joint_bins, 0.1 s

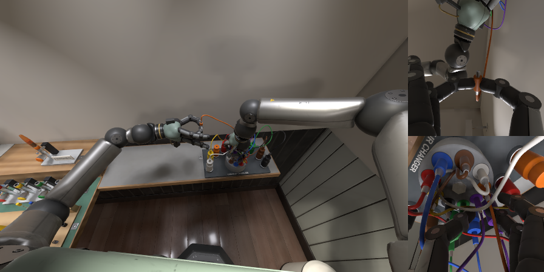R joints 98 26 -111 100 -69 -17 103, 598 -125 949, 35 -6 -93, 48 87 13, 14, tips 0 -10 144, 23 41 147, 0 22 149, -23 37 145. L joints 23 43 -22 112 -41 23 -40, 538 45 1146, 24 -97 4, 97 24 4, 4, tips 0 14 128, 23 -88 141, 0 -8 130, -23 -78 145. Torso joints 783. Base. Camera 136 7 1510, 69 6 -72, 8 -100 0

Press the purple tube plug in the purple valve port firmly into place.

130 127 130 129 125 130 130 31 128 128 128 128 128 128 128 129 127 128 130 128 128 128 128 128 128 128 128 0 128 128 128 128 128 128 128 128 128 128 128 128 128 128 128 128
